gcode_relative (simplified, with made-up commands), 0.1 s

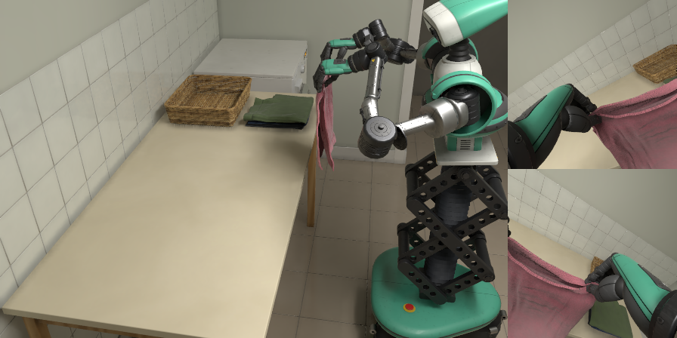R 468 -135 362, 41 15 -90, 91 -6 41, 0, tips 13 42 124, 22 52 126, 2 52 127, -13 47 121, -28 49 109. L 470 60 365, 42 -12 -90, -91 -8 -42, 0, tips 19 -38 125, 22 -55 127, 2 -49 126, -13 -47 122, -28 -49 109. Base. Camera 301 1726 1046, 21 -83 -52, -97 -22 -4

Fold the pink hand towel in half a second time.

M100 (base) -2.2 -0.1 0.0
